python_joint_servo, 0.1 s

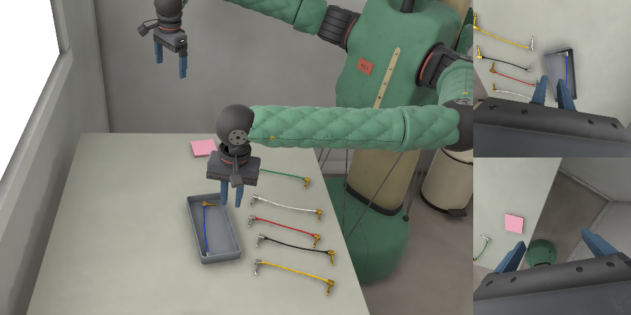R joints 112 58 -97 102 -77 99 -136, 758 -369 222, 0 0 -100, 0 -100 0, 110. L joints 106 26 -102 65 105 -91 76, 980 163 175, -1 0 -100, 61 -79 -1, 21. Torso joints 492. Camera 1549 728 930, -56 -55 -62, -73 68 6
right.servo_j([1.948, 1.015, -1.693, 1.775, -1.342, 1.720, -2.375])
right.gripper.move(0.110)
left.servo_j([1.847, 0.451, -1.781, 1.142, 1.832, -1.595, 1.320])
left.gripper.move(0.021)
torso.move(0.492)

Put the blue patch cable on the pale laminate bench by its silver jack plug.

right.servo_j([1.947, 1.015, -1.693, 1.777, -1.343, 1.718, -2.374])
left.servo_j([1.795, 0.388, -1.800, 1.038, 1.818, -1.547, 1.494])
torso.move(0.494)
